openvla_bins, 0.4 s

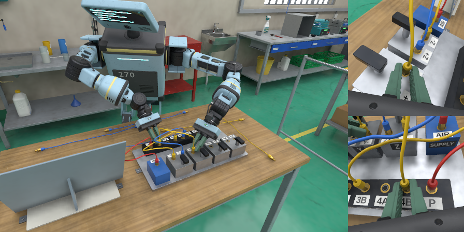R -73 112 1016, 47 87 -15, -76 32 -56, 14. L 91 138 954, -54 83 -15, -74 -39 55, 14. Base. Camera 696, 4 -85 -52

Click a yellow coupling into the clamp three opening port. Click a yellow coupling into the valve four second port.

128 128 129 128 128 128 59 128 128 128 128 128 128 59 128 128 128
